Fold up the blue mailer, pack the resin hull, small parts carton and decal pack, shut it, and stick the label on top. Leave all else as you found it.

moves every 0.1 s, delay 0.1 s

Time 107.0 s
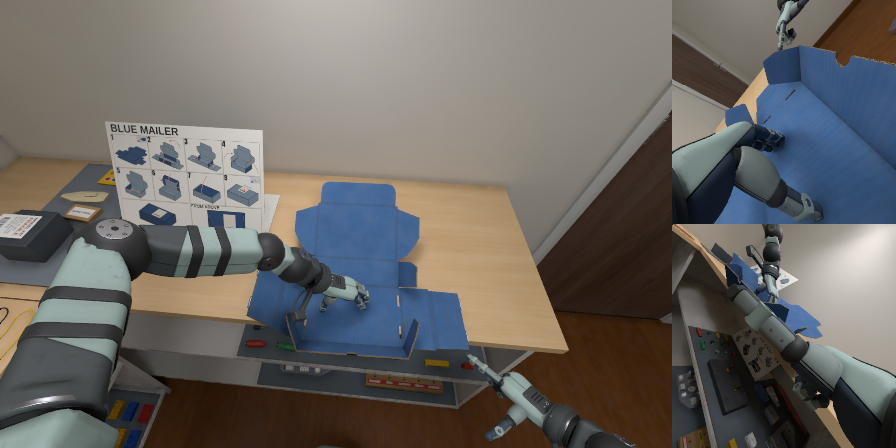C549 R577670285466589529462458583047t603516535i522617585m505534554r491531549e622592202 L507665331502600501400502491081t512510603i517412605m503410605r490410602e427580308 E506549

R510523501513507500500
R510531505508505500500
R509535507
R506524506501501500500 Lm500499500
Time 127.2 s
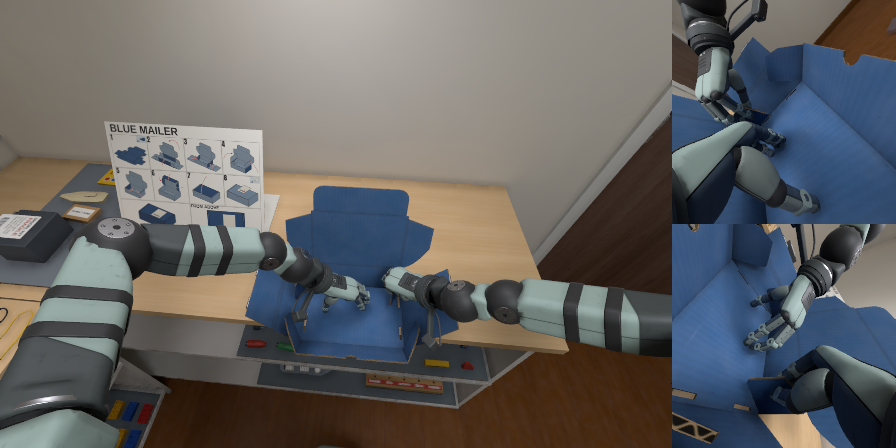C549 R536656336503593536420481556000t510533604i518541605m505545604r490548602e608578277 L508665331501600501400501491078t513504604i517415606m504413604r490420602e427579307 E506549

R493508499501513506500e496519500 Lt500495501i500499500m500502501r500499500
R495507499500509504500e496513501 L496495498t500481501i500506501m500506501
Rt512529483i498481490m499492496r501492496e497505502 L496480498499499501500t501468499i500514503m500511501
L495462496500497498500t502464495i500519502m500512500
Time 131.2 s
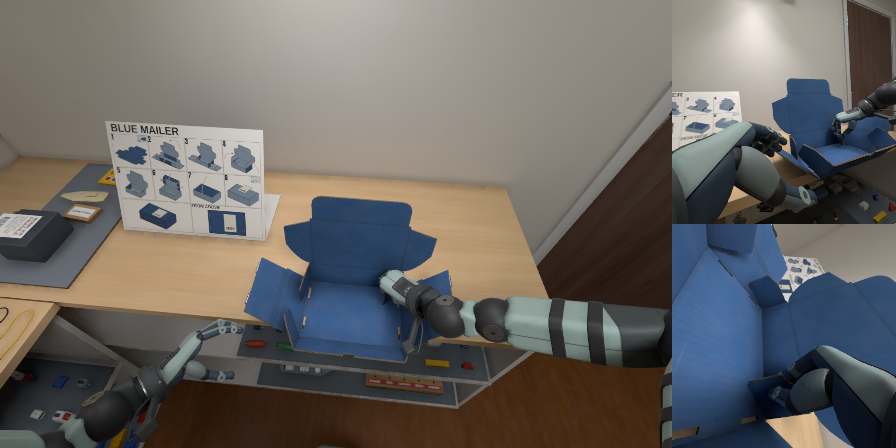C549 R534658336504592538431475568000t512533603i517542605m504544604r490546602e607584277 L453645298584551517492543410066t513500604i517421605m504422605r490421602e377579250 E506549

L505520513500494494500
L512521522500497497500
L514521525
L510514518e510514512
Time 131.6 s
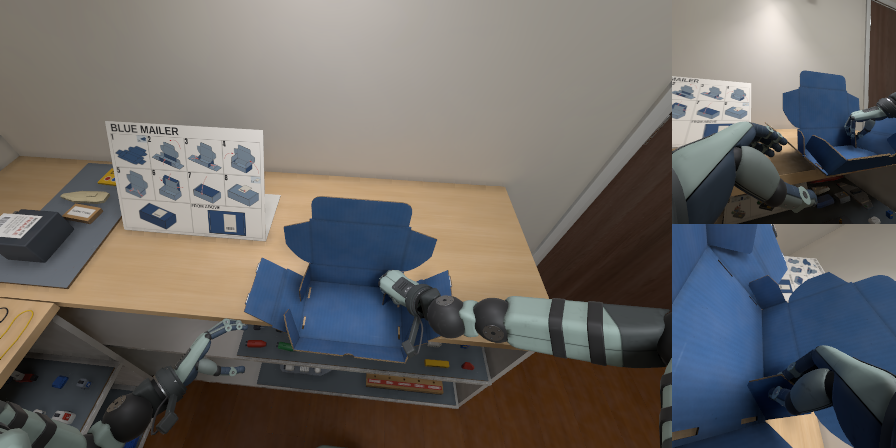C549 R534658336504592538431475568000t512533603i517542605m504544604r490546602e607584277 L456654305587544523502543410066t513500604i517421605m504422605r490421602e384591264 E506549

hold
Rt514529483r500494497
hold
hold
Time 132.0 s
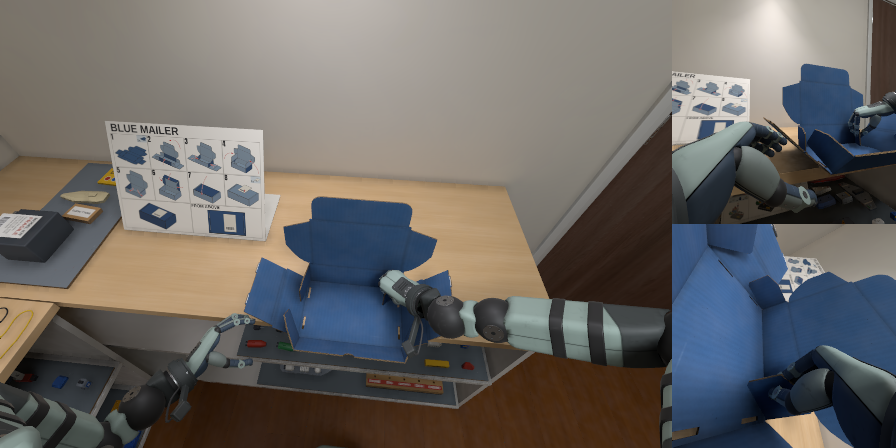C549 R534658336504592538431475568000t512533603i517542605m504544604r490546601e607584277 L457656308587544523502543410066t513500604i517421605m504422605r490421602e386595267 E506549

hold
L504498505501501500500
L509496509503502500500
L518491507504501500500
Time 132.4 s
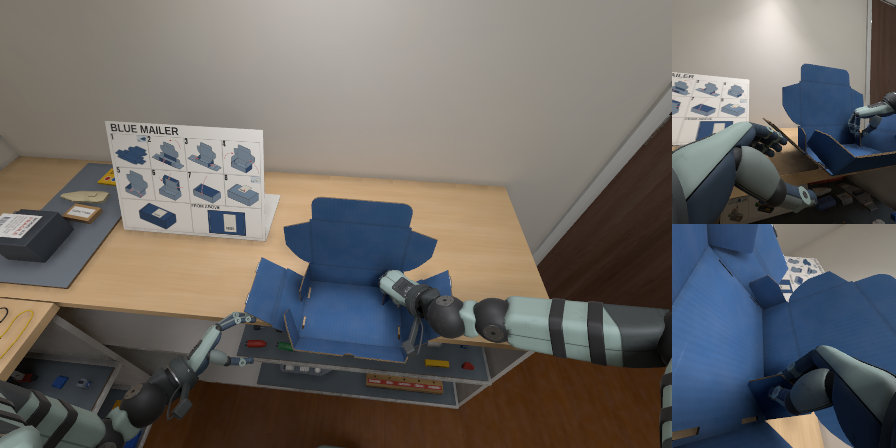C549 R534658336504592538431475568000t513533603i517542605m504544604r489546601e607584277 L458656309587544523501544410066t513500604i517421605m504422605r490421602e386595268 E506549

L527486502506498500500e506508505
L530487499509496501500e508515502
L529491497511494503500e511522501
L528495496512492505500e514528500
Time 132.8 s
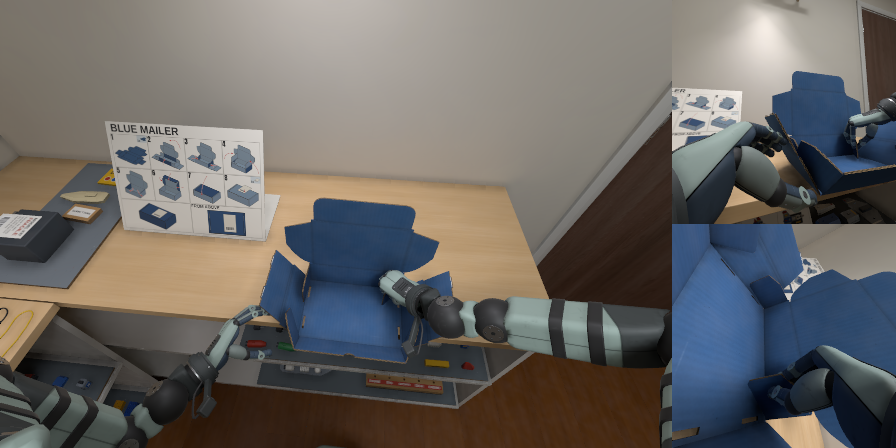C549 R534659336504592538431475568000t513533603i517542605m504544604r489546601e607584277 L469652310586542530504553415066t513500604i517421605m504422605r490421602e389599270 E506549

L527497495512490506500e518532498
Rt513528484i498479489m500493496r500496498 L525498494509487506500e520535494
R500503498 L522499493506486506500i501501501e520534489
R500505497501500501500 L514500495503491504500e513522490
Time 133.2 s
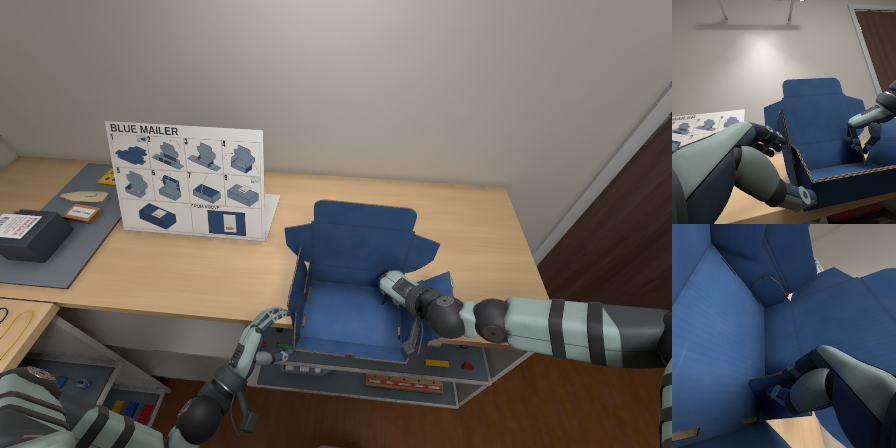C549 R534659336504593538431475568000t514533603i518542606m504544604r489545601e607584277 L479650309575543550512565425066t513500604i517421605m504422605r490421602e396611268 E506549

R500508496503500501500 L505500498
R499510496504500501500
R499511496505500500500t511528484m501494497r501497499 Li501501500
R500512495504500499500
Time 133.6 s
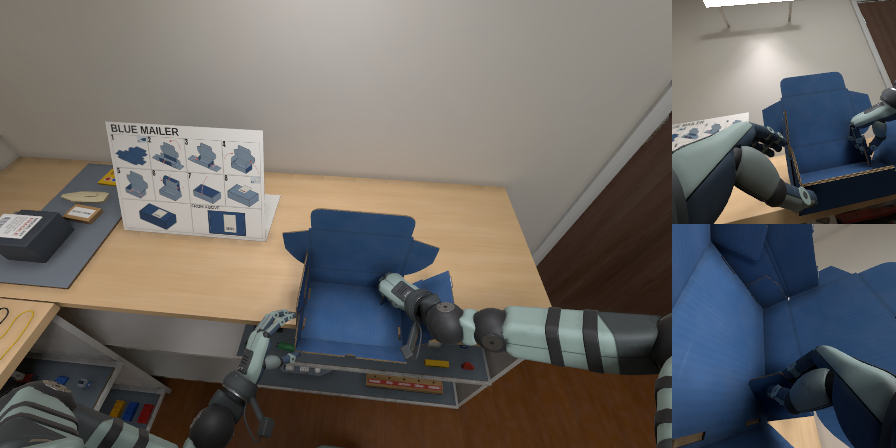C549 R533660336503590543432471567000t515533603i518542606m503543604r489545600e607586277 L481651309572544555515567427066t513500604i517422606m504422605r490421602e399617266 E506549

R500514494504500499500
R500514495502499500500t502530484i498480490m500493497r501498500
Li501500499
hold
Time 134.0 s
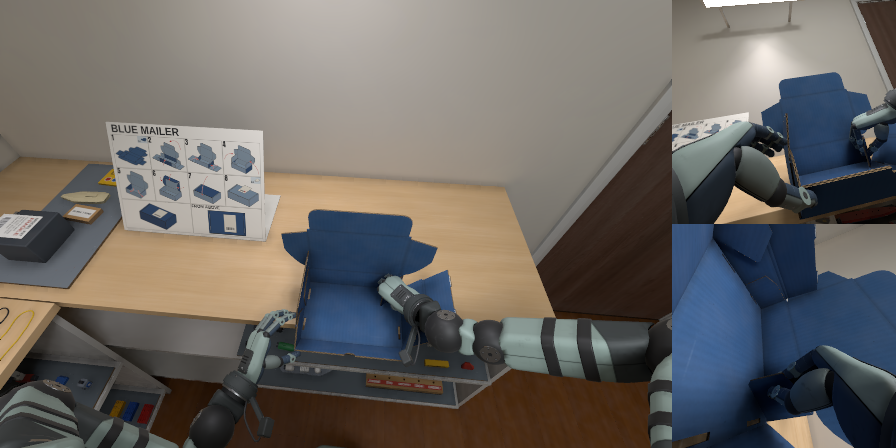C549 R533660336504588548432468565000t513534603i517543606m504544604r489546601e606589277 L481651309572544555515567427066t513500604i517421606m504422605r490421602e399617267 E506549

hold
R500512497 L502499505499500501500i501501500
L504497511e498497502
L505496514498500501500i501501501e497496502
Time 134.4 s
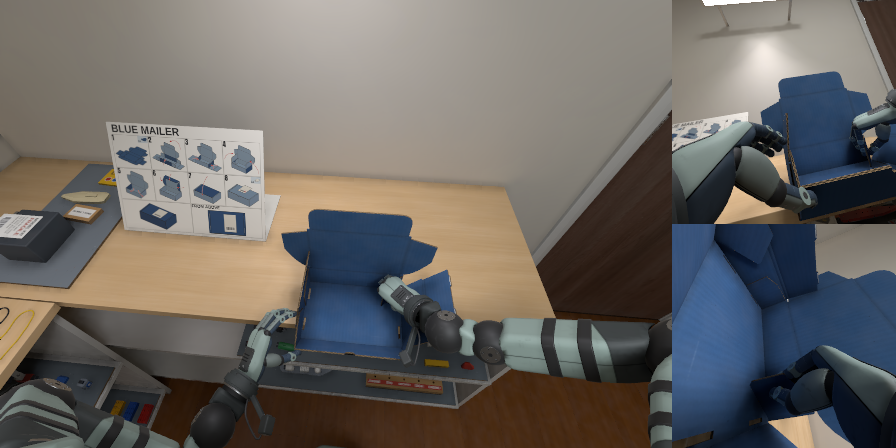C549 R533661336504588547432468566000t511534603i517543606m504544605r490547602e607589277 L481650310571544554515566427066t513500604i518421605m504422605r490421602e399617267 E506549

L505497515498501500500e497496502
L505497515498501500500e497496503
L505497515498501501500e498496503
L505497515498500501500e498496503
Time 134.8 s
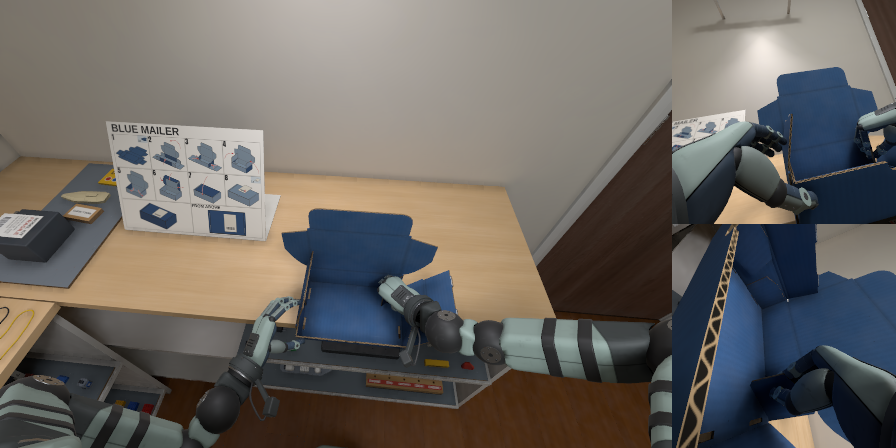C549 R533660336504588547432468566000t511534603i517543606m504544605r490547602e607589277 L483649316572546552514564425068t513501604i518421605m504422605r490421602e398615268 E506549

L505497515498500500500t500497501e499497503
L504498510498500500500e499498502
hold
Lt501495501
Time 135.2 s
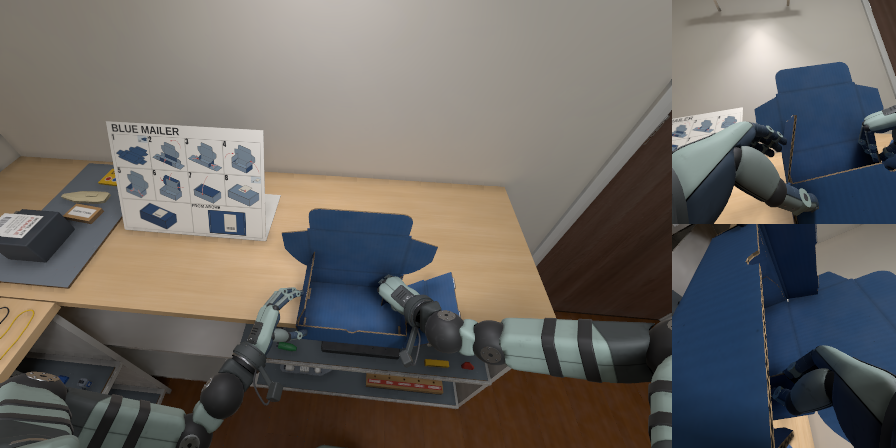C549 R533661336504588547432468566000t511534603i517543606m504544605r490547602e607589277 L484648320571548551514562423069t512503604i518421605m504422605r490421602e398614269 E506549

Lt501494501
Lt501493501
hold
L502500502501501501500t501493500
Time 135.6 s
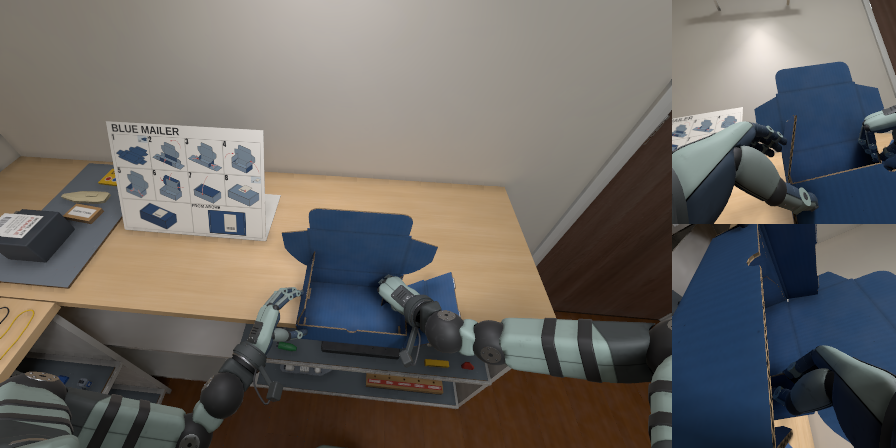C549 R533661336504588547432468566000t511534603i517543606m504544605r490547602e607589277 L484648320571548551514562423068t512502604i518421605m504422605r490421602e398614269 E506549

L505499502501505507500i500502500
L508498502501509513500t502493500
L509497502502510515500t502493501
L509498501502510516500
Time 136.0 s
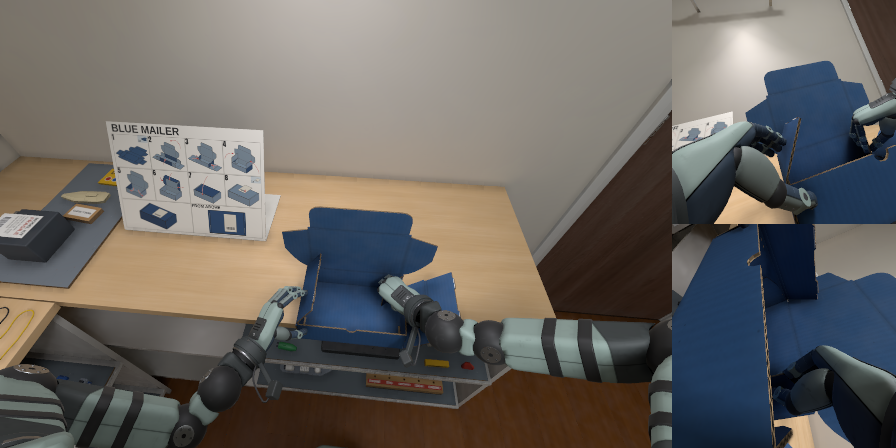C549 R533661336504588547432468566000t511534603i517543606m504544605r490547602e607589277 L486648320569556546500564423067t513501604i517421605m504422605r490421602e396611270 E506549

L509499501499507517500i502502501
L508500502497503517500t501493501
L508500502496500518500
L507501503495498519500i502502500
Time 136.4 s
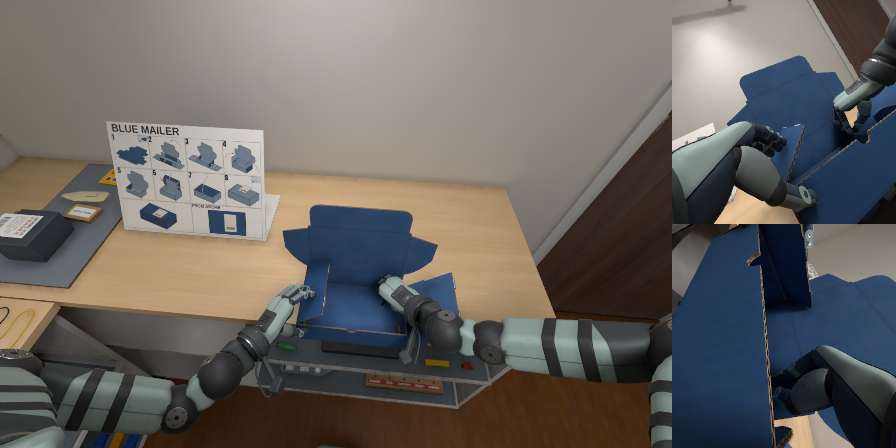C549 R534661336504588547432468566000t511534603i517543606m504544605r490547602e607589277 L488648320557572540479560423066t514500605i517421606m504422605r490421602e394605273 E506549

L507502503495497519500t500494500
L507502503495496519500
L507502504495496519500t499495500e516508514
L507503503494497518500
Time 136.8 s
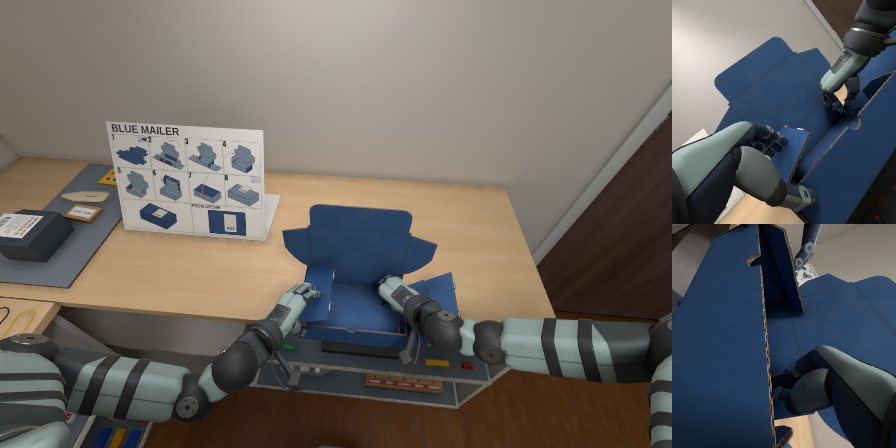C549 R533661336504588547432468566000t511534603i517543606m504544605r490547602e607589277 L489649321534586537469548418065t513499604i518422605m504422605r490421602e397604278 E506549

L507505503493498514500
L506505503493499509500
L507506502493499506500t500495501i500499500e502496505
L505507502493499506500e500501499
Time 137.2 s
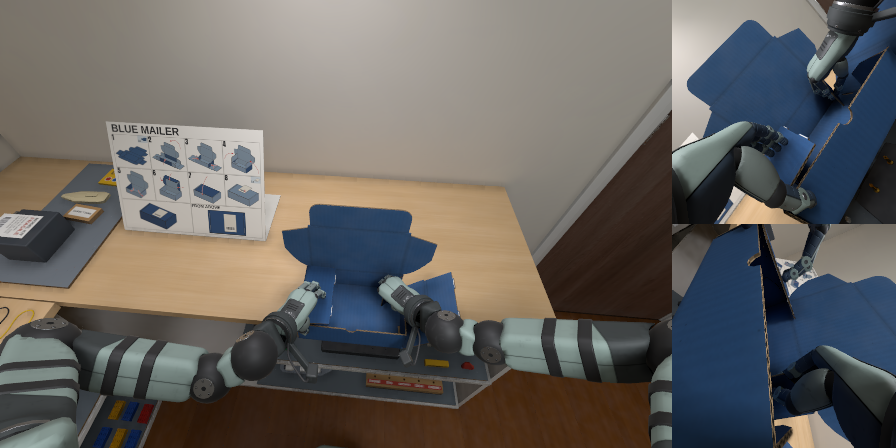C549 R533661336504588547432468566000t511534603i517543606m504545605r490547602e607589277 L491650321517594530464534413066t512500604i519423605m503421605r490421602e402604284 E506549

L503507502493499506500i499499500
L499506502495499504500t501494501
Lt502493501
Lm500501501
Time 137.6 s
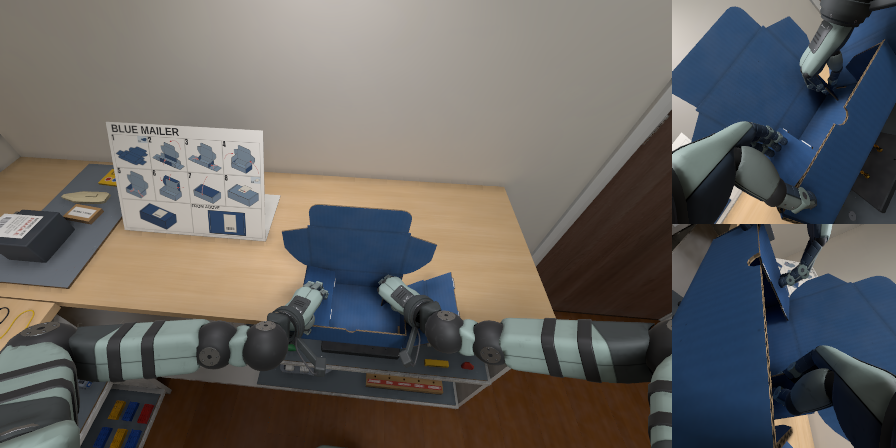C549 R533661336504588547432468566000t511534603i517543606m504545605r490547602e606589277 L492651321511597524464526411067t512500605i518422605m504420605r490421602e402606283 E506549

hold
L499504502m500502501
hold
hold
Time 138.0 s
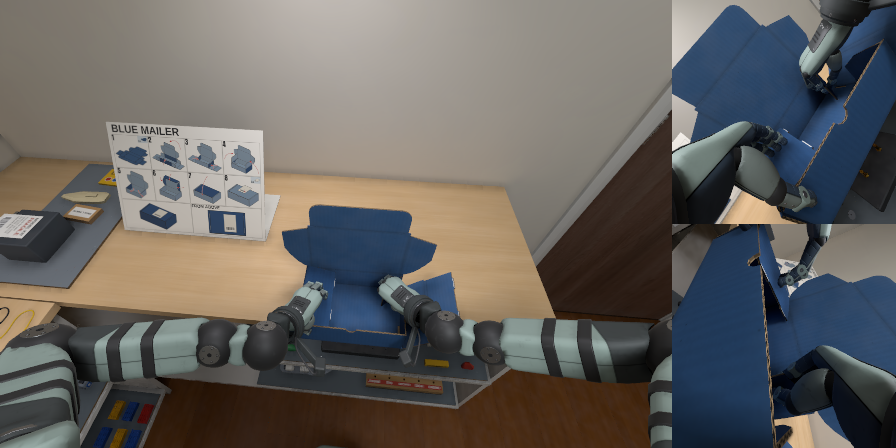C549 R533661336504588547432468566000t511534603i517543606m504545605r490547602e606589277 L492651321511597524463526411066t513500605i518422605m504420605r490421602e402606283 E506549

L502505502498501501500
L502508502495502502500m499502501
L499510503493501503500
L496511504492500504500t501495500m500503500
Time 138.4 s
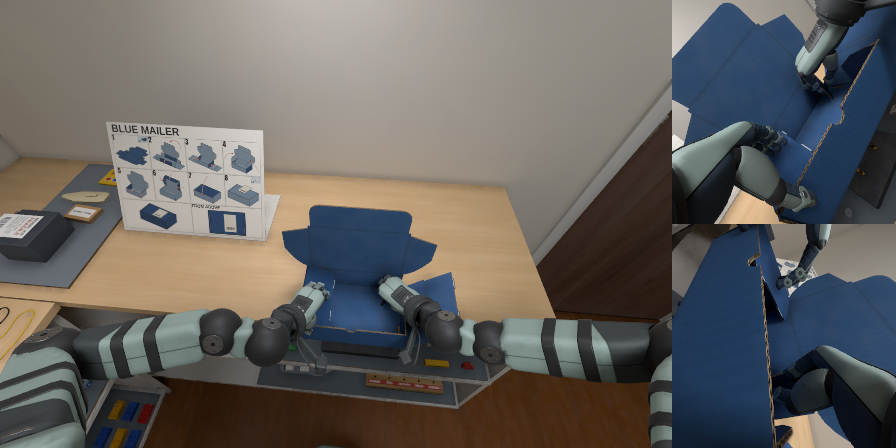C549 R533661336504588547432468566000t511534603i517543606m504545605r490547602e607589277 L492652322510597520461522411066t513500605i518422605m503421606r490420602e403609283 E506549

L496513505490501504500
L496515506487501506500m500500499r499502501
L495517506486501507500t498495501m500498500r498503501e521496521
L492516505488502506500r498504501e510490516
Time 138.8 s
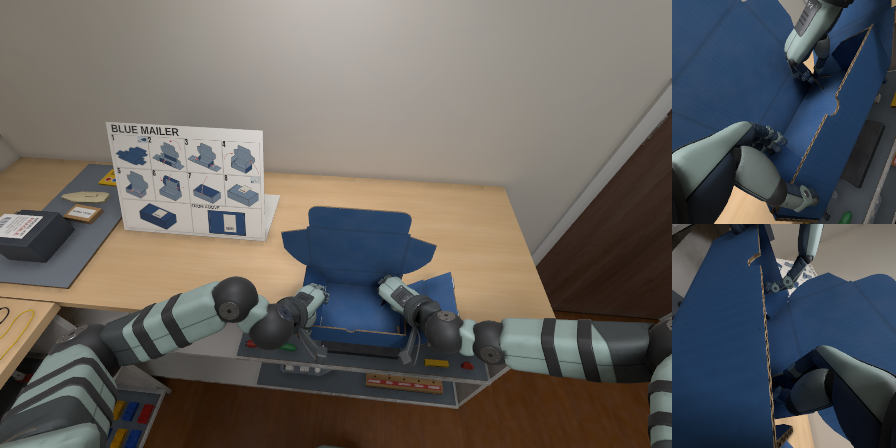C549 R533661336504588547432467566000t511534603i517543606m504545605r490547602e606589277 L491656322503600506459507409066t515500604i518422605m503423605r491418601e411613286 E506549

L490513502492503504500t497494501r498505501e497491506
L491508497498506501500t497497500
L491505493501509499500r499504501
L490503491501513499500r499504501
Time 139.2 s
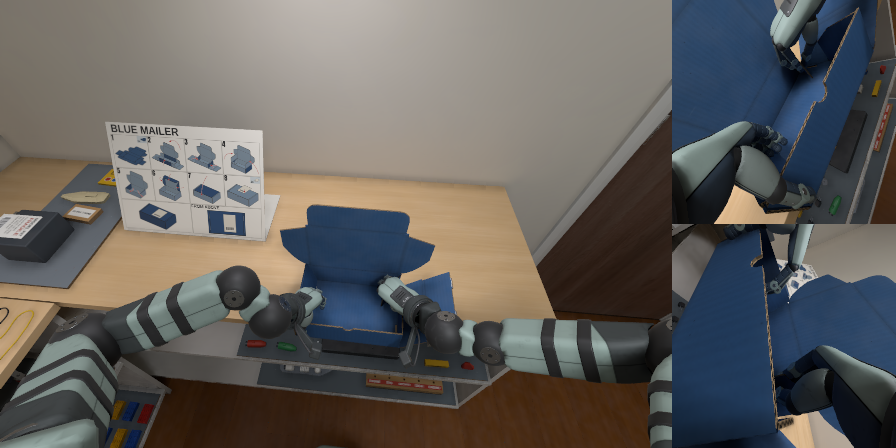C549 R533661335503588547432467565000t510535603i517543606m504545605r490548603e606589276 L489660321499600499452499412062t513496605i518422605m503421606r490420602e411610288 E506549

L490502490500516499500t500503500
L490502491500518500500t501504500r499506501
L489502492500519500500r499506500e482493487
L489502493499519500500e485493489
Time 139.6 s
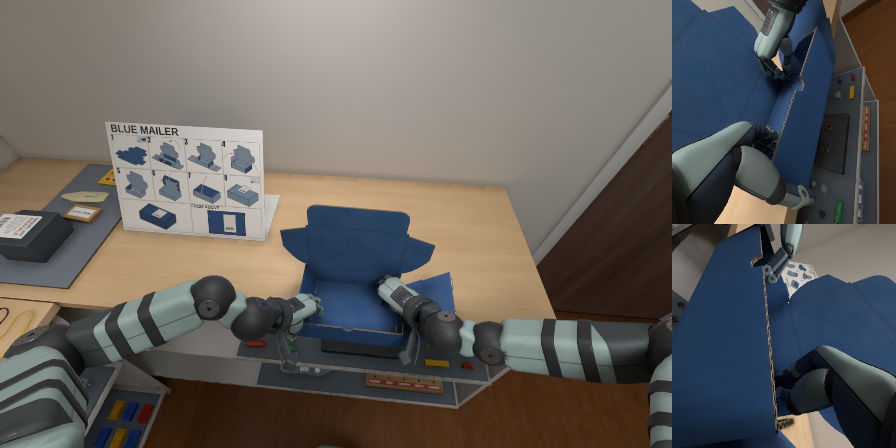C549 R533661335503588547432467565000t510535603i517543606m504545605r490548603e606589276 L485660318499600500432500426065t512499605i518422605m503421606r489419602e402607282 E506549

L490502495499516500500r499507500e488494492
L493502498
L496502499500502500500
Lr500508501
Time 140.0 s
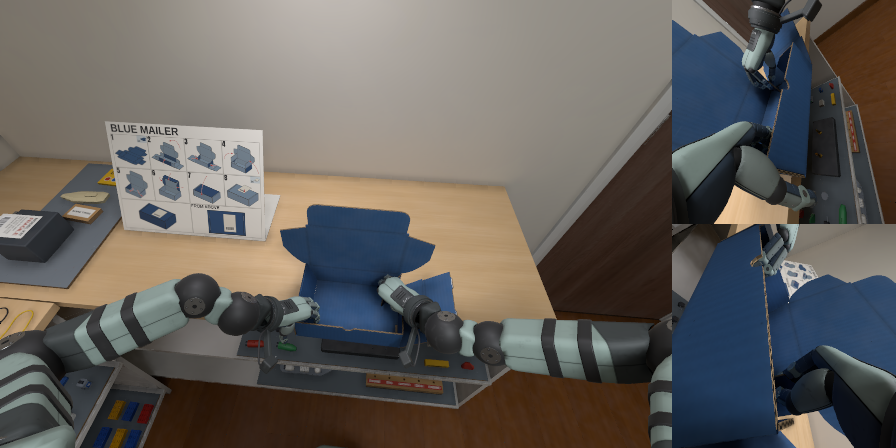C549 R533661335503588547432467565000t510535603i517543606m504545605r490548603e606589276 L483660316500600500420500440065t512500605i518422605m503421606r489418602e398605279 E506549

L497501499499500500500r500509501
hold
Lr500510500
L497502500500502501500i500503500m500502500r500503500
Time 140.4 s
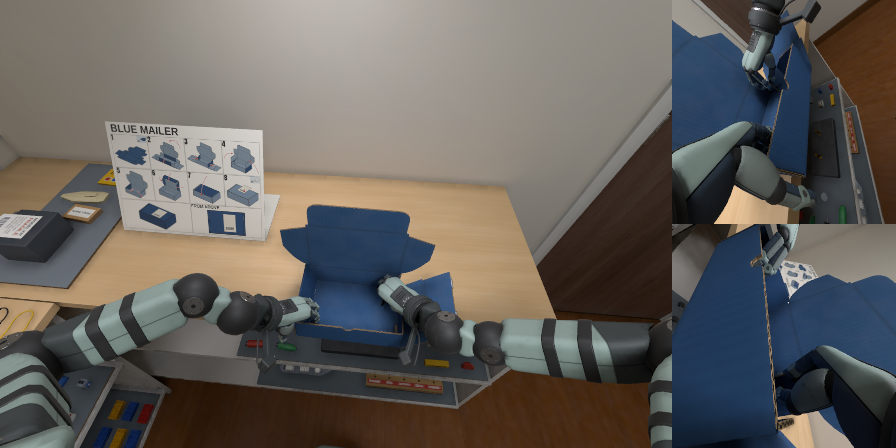C549 R533661335503588547432467565000t510535603i517543606m504545605r490548603e606589276 L483660316500600500420500441065t512500605i518422605m503421606r489419602e398605279 E506549

L495503502500510501500t500497500i500505500m500505500r500501500
L493503505499516500500i500505500
L493503509499519500500i500505500m500505500r500501500
L495502513500520500500t500498500i500505500m500502500
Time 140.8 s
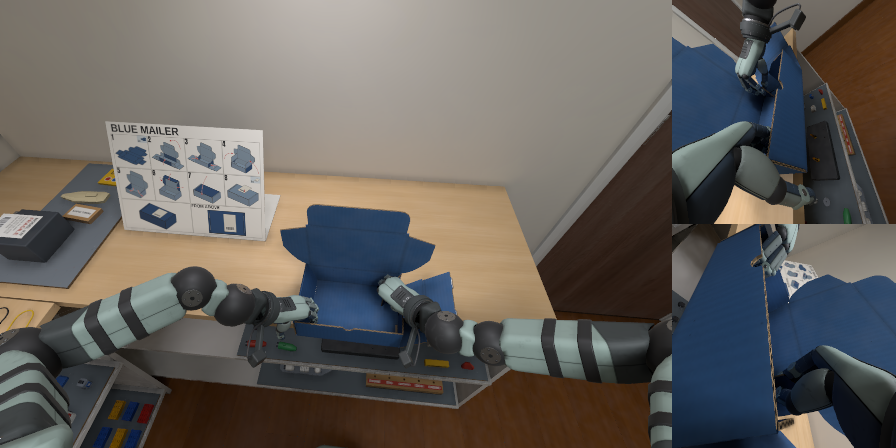C549 R533661335503588548432467565000t510535603i517543606m504545605r490548603e606589277 L481661318500600500411500455059t513497605i518427605m503425606r490418602e397603280 E506549

L496502516500519500500t500498500i500505500m500500499
L497502517500519500500i500505500e512499514
L498502517500520500500t500498500i500501500
L498502518500519500500t500498499i499500500
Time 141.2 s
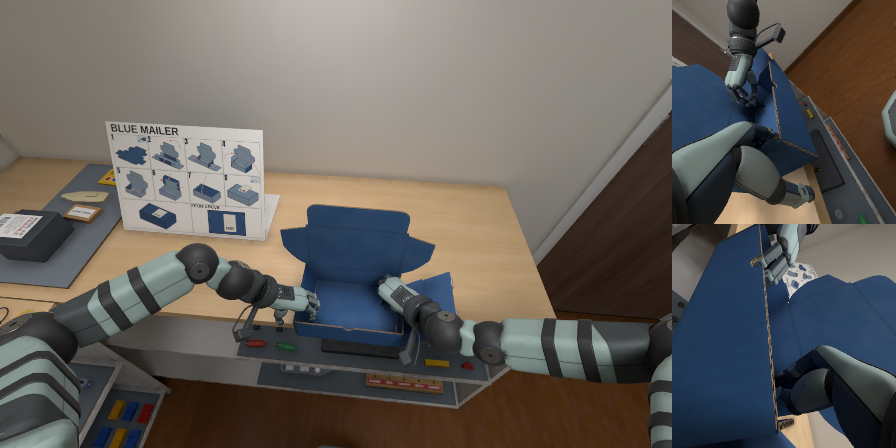C549 R533660335503588548432467565000t510535603i517543606m504545605r490548603e606589276 L480661324500600500402500482055t513495605i518430605m504425605r489419602e400601285 E506549

L499502518500518501500t500498500i499500500m500500501
L500502516500515501500t500497500i499500500
L501501513t500496500
L502501511500502500500i500501500
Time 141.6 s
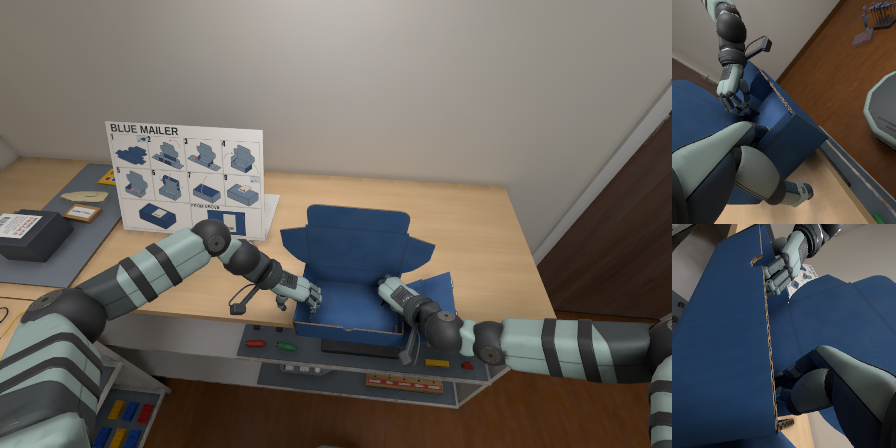C549 R533660335503588547432467565000t510535603i517543606m504545605r490548603e606589276 L481662330499600500400499506054t513493605i518427605m504425606r489420602e408599292 E506549

L503500509t500497500i500501500
L503500507t500496500
L503500506i500501500
L504501504t500497500i500501500
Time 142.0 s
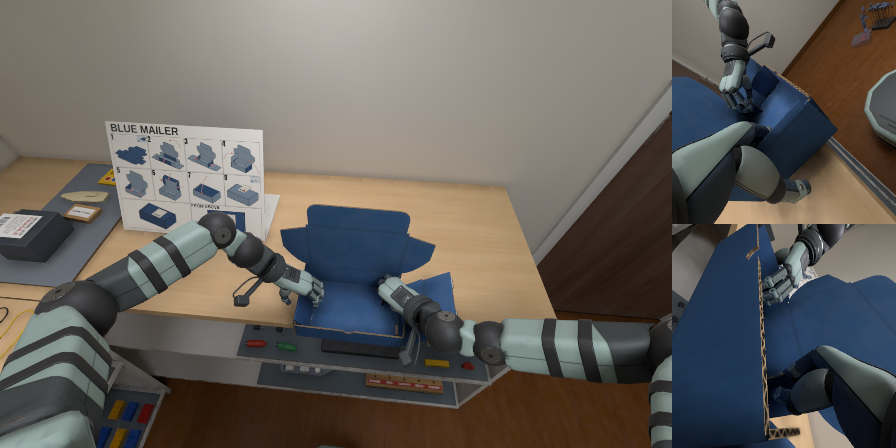C549 R533660335503588547432467565000t510535603i517543606m504545605r490548603e607589276 L482662333499600500400499507050t513488605i518426605m504425606r489420602e411598295 E506549

L504501502t500497500
L503500501t500497500
L503499500t500497500
L503499500t500497500
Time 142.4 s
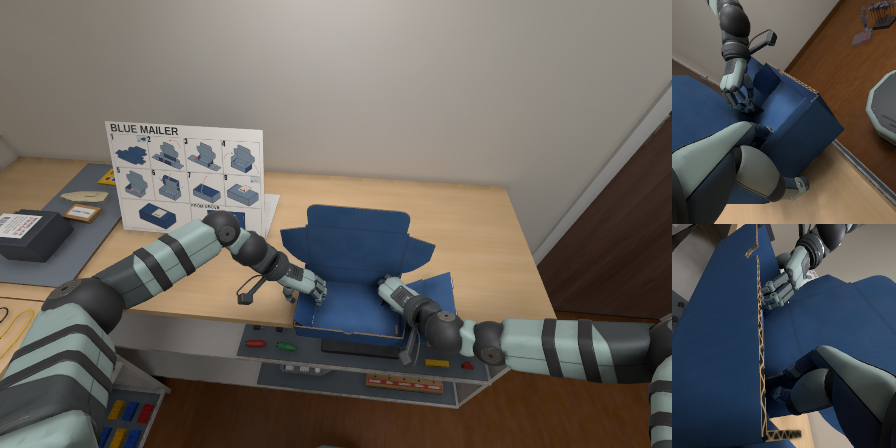C549 R533660335503588547432467565000t510535603i517543606m504545605r490548603e607589276 L483662334499600500400499507047t513485605i518427605m504425606r489420602e413598296 E506549

L502499500
L501499500t500497500
hold
Lt499497500
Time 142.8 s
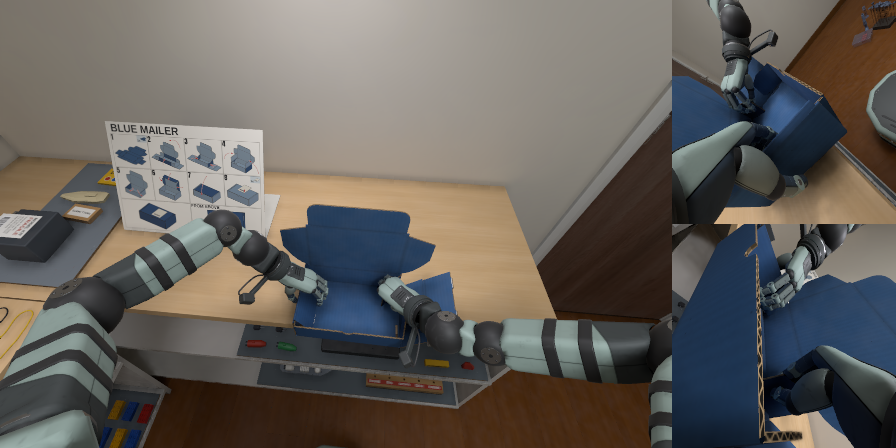C549 R533660335503588547432467565000t510535603i517543606m504545605r490548603e607589276 L484661334499600500400499507044t513482605i518427605m504425606r489420602e413598296 E506549

Lt499497500
hold
Lt500497500
Lt500497500
Lt500497500
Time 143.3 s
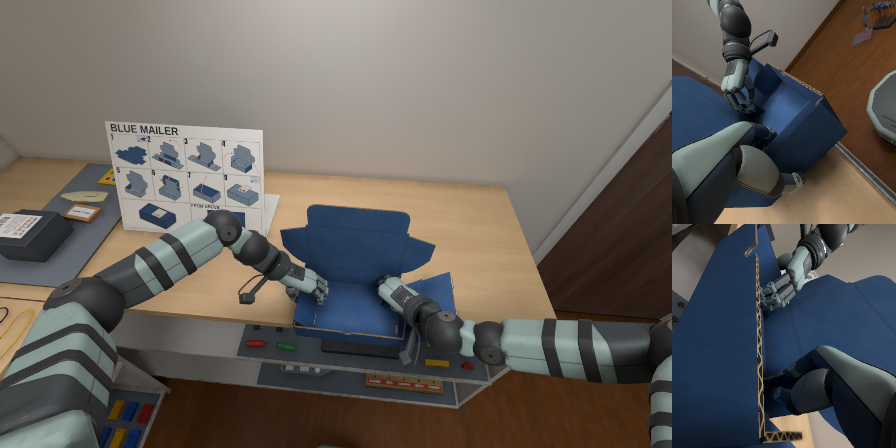C549 R533660335503588547432467565000t510535603i517543606m504545605r490548603e607589276 L484661334499600500400499507040t512478605i518427605m504425606r489420602e413598296 E506549

L499501500t500497500
Lt500497500
hold
Lt500498500
Lt500497500
Lt500497500
L500500500500500499500t501492497i499506500m500503499r500503501
Lt502480492i499514500m500507499r500505501
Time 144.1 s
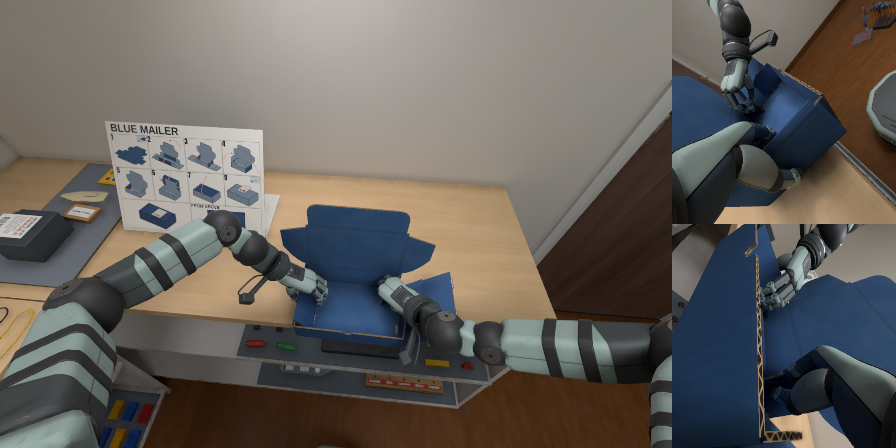C549 R533660335503588547432467565000t510535603i517543606m504545605r490548603e607589276 L484661334499600500400499507036t513474605i518426605m504425606r489420602e413598296 E506549

L501500500500500498500t504470484i499521497m500511498r500506501
hold
L503499500500500498500t504472486i500517497m500507499r500504500
L504498500500500498500i500516497m500506499r500504499
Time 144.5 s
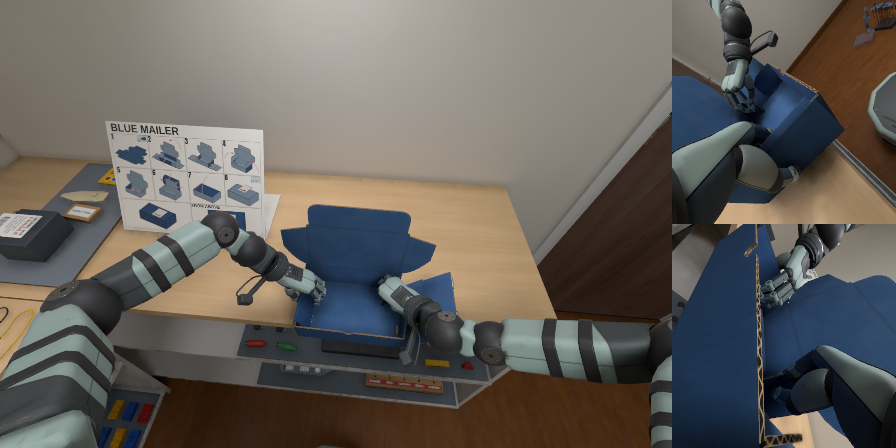C549 R533660335504588547432468565000t510535603i517543606m504545605r490548602e607589276 L484662334501600500400501506022t513468603i517434605m504432604r489425603e413599295 E506549

L505498500500500498500r500504499
Lr500505499e502504499
L505498500500501498500r500505500
Lr500505500
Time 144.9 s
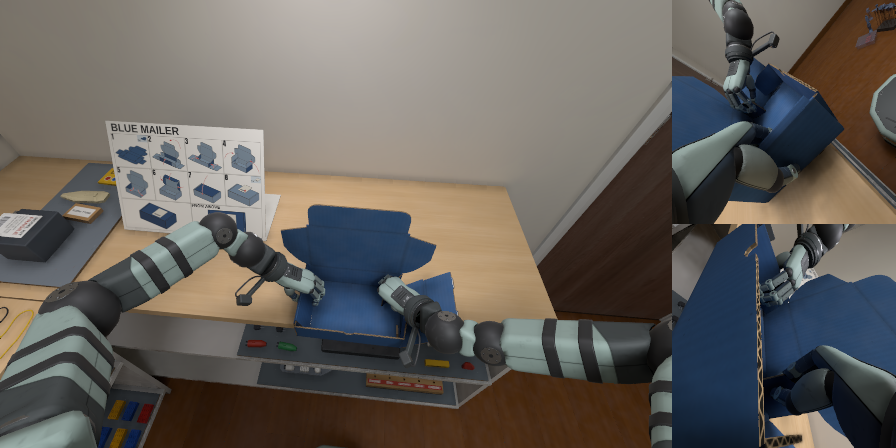C549 R533660335504588547432468565000t510535603i517543606m504545605r490548602e607589276 L484662334503600499400503506021t513468603i518435605m504434604r489430602e413599295 E506549

Lr500505500
hold
Lr500504500
Lm500503500
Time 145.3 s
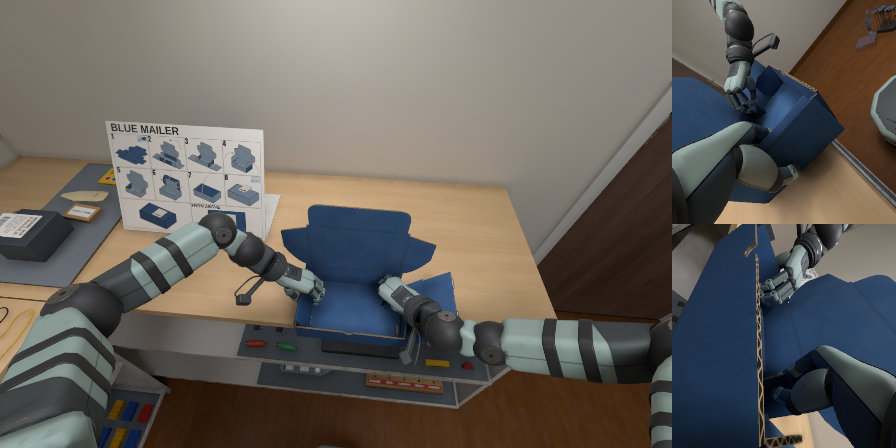C549 R533660335504588547432468565000t510535603i517543606m504545605r490548602e607589276 L484662334504600499400504507020t513468603i518436605m504434604r489434602e413600295 E506549

hold
L505497500t503473486
Li499513497m500503499
L505496500
hold
L505496500
L505496500
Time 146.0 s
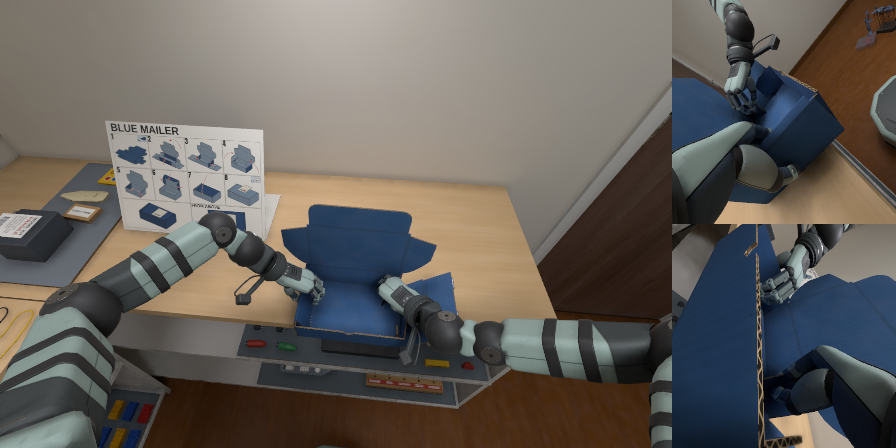C549 R533660335504588547432468565000t510535603i517543606m504545605r490548602e607589276 L484661334504600499400504507020t513468603i517436605m504435604r489435602e413599295 E506549

Lt503474486
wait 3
Li500513497
hold
Lt503474487
hold
hold
R501508498t504518492i499487494m500495497r500497499 L503498500
R501504498t501503499i500498499m500499499r500499500 L502499500
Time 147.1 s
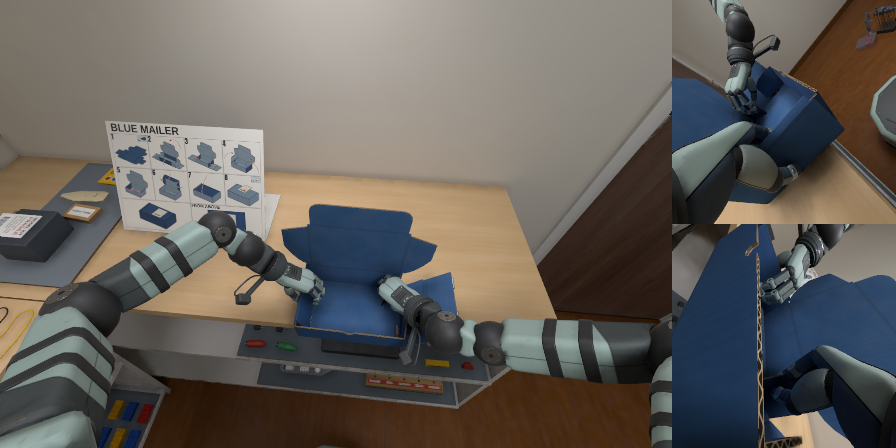C549 R533660335504588548432467565000t510535603i517543606m504545605r490548602e607589276 L484661334504600499400504507020t513468603i518437605m504435604r489435602e412599295 E506549

R500501499t500499500i499500500m500501500r500501500 L502499500
R500498500i499500500 Lt502476487
R499497499t500499500i499500500m500501500r500501500 Lt502476488i500517496m500506499r501506499
Rt501500500r500502500 Lt502479490m500507499
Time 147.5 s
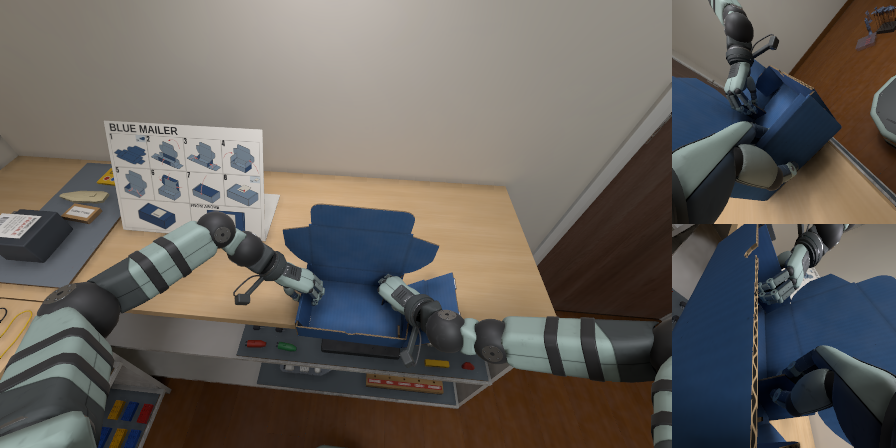C549 R533660334504588546431469565001t509532603i517545606m503547605r489549603e607588275 L483661333504600499400504507015t513463602i518436605m504435604r489435602e412599294 E506549

Rt501498500i500507501m500504500r500505500 Lr501507498
Rt503492500i500511498m500507500r500507500 Li499517495m500507498r500507498
Rt503490501i500513500r500505500 Lt501482491i499518495
Rt504490501i500505499r500502500
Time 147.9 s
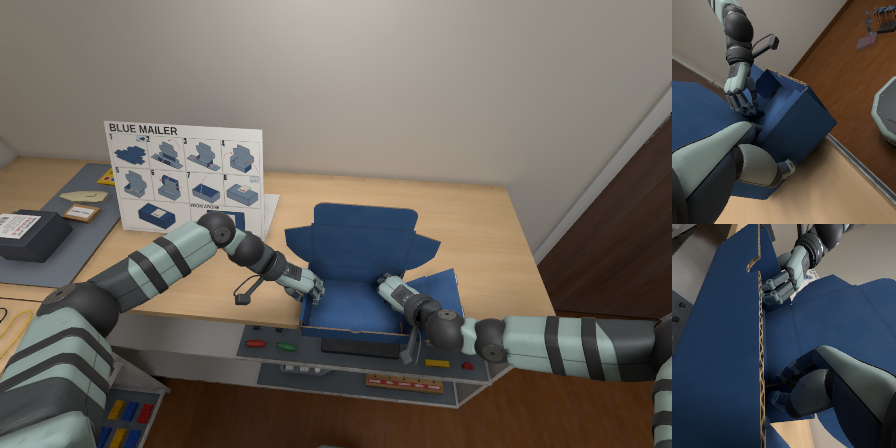C549 R533659334504588547431468565008t510529603i517550606m503550605r489553603e607588275 L484661333504600499400504507010t514460601i518438605m503437604r490437602e411599294 E506549

Rt502495501m500502500 L500499498
Rt501500500
Rt500502500
Lt500484492
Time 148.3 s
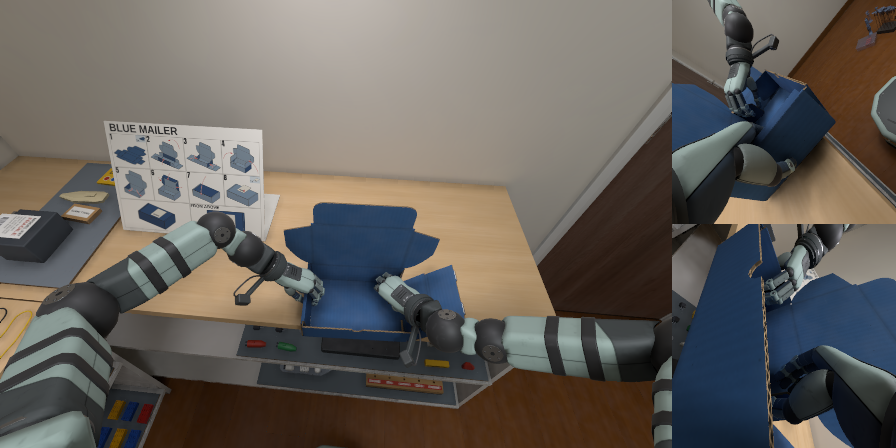C549 R533659334503588547431468565022t513520604i517555606m503554605r489555603e607588275 L484661333504600499400504507009t514459601i518438605m503438604r489438601e411599294 E506549

Rt500502500
hold
R500492495t500502500
R499478488
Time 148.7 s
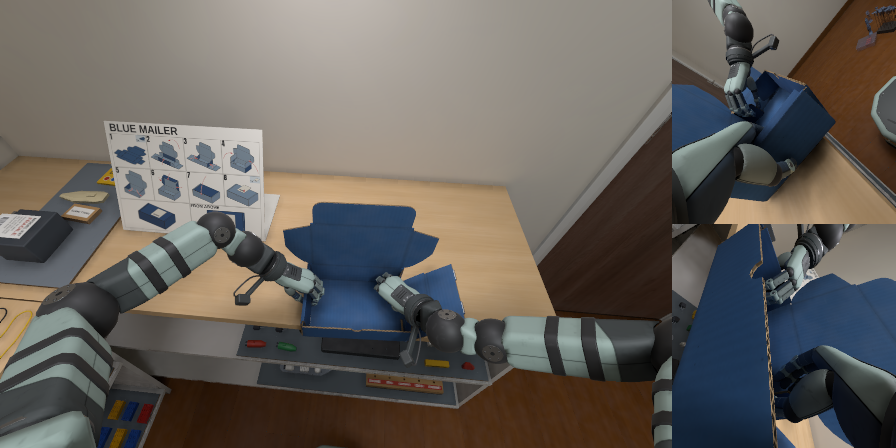C549 R533659334504588547431468565020t513522604i517555605m503555605r489555603e607588275 L484661333504600499400504507009t514460602i518439605m503438604r489438601e411599293 E506549

R498470484499499501500e511485492
R496471485497496501500e511483492
R494477489494492502500e507481496
R492482493492488503500t500501500e504477500 Lt499483492i499518495m500506499r501505499
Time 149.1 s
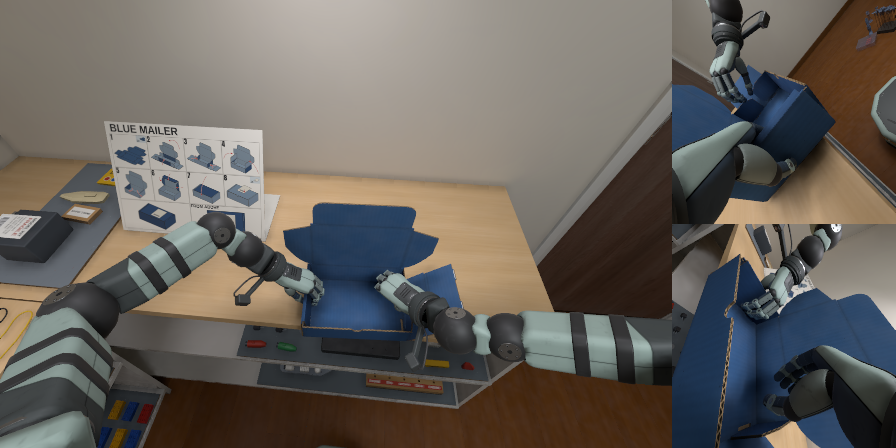C549 R531648329500590544429469563019t513523604i517555605m503555605r489555603e611582273 L484661333504600499400504507009t514460602i518439605m503438604r489439601e411599294 E506549

R490485495490486504500
R490486496489485504500
R490486496489485504500 Lt499482491i500519494m501506498
R490486496490485505500
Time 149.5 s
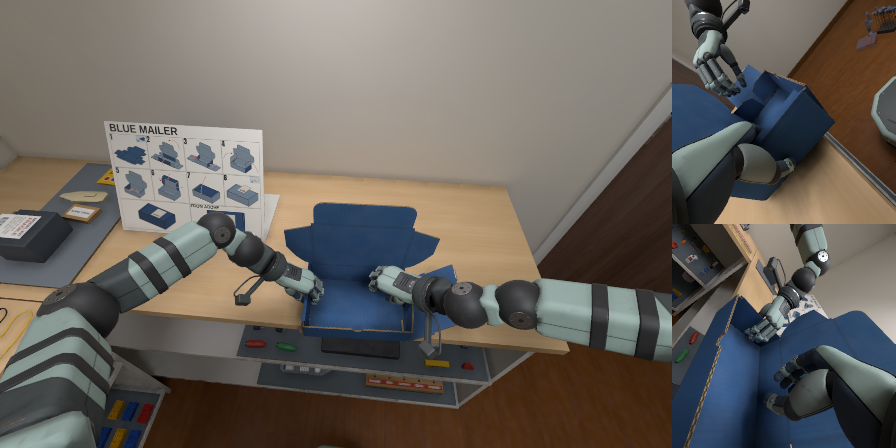C549 R527642327487595530419473552018t513524604i517555605m503555605r489555603e612573273 L484661333504600499400504507005t513457601i517441605m503440604r490440601e411599293 E506549

R490486496490486505500 Lt499486493i500518494m501506498r500505499
R490486497489486504500
R492489497492489503500
R496494498496494502500 Lt500484492
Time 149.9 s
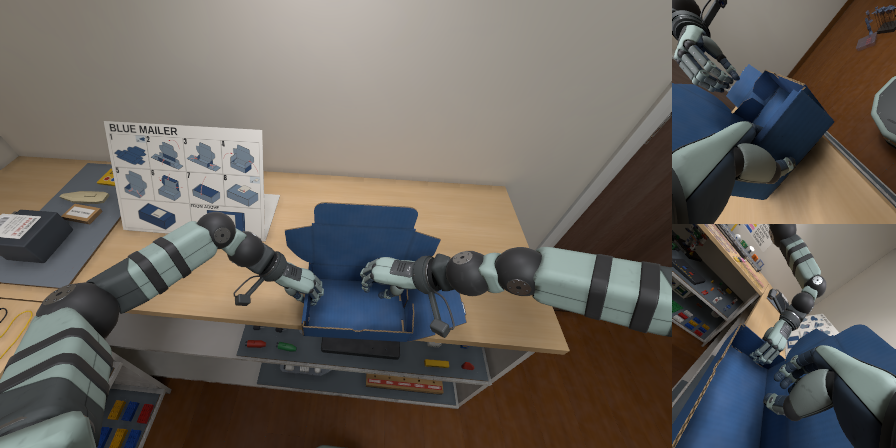C549 R522636325477597512411474538018t513524604i517555605m503555605r489555603e609568275 L484661333504600499400504507004t513458602i518442605m504441604r490441601e411599294 E506549

hold
hold
hold
hold
R477502495501496501500t499501500i500498500m500498500r500497500 L500499499
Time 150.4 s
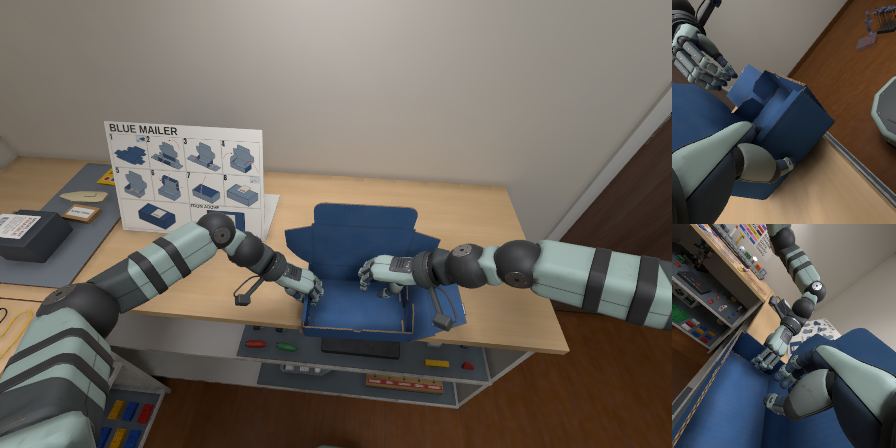C549 R522636325475596509411474536018t513524604i517555605m503555605r489555603e608567276 L484661333504600499400504507004t513458602i518442605m504441604r490441601e411599294 E506549

R455503491501492502500t499504500i500494500m500495500r500494500e475509524
R444503489500491502500r500494500e467509529
R444502489500491502500t500504500i500494500m500495500r500494500e463508527
R444502489501490502500t500504500i500494500m500495500r500494499e460509526
